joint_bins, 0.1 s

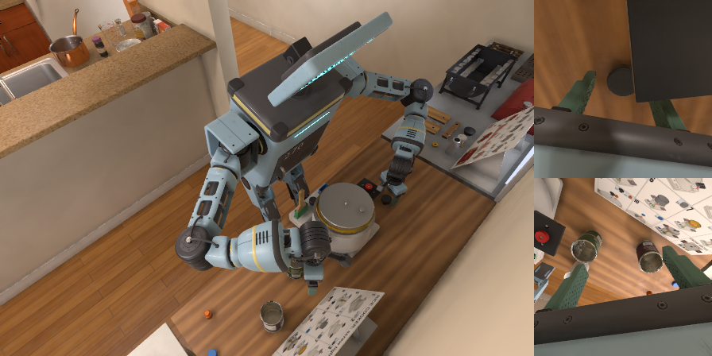R joints 97 61 -69 112 90 -103 5, 440 -320 310, 0 0 -100, 71 -71 0, 100. L joints 86 52 -104 114 64 -68 -42, 376 249 48, 0 0 -100, -94 34 0, 70. Torso joints 473. Base. Camera 651 -603 1209, -49 37 -79, 67 74 -7

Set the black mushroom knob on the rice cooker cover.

128 128 128 128 128 128 128 232 126 127 128 126 127 129 128 162 128 128 128 128
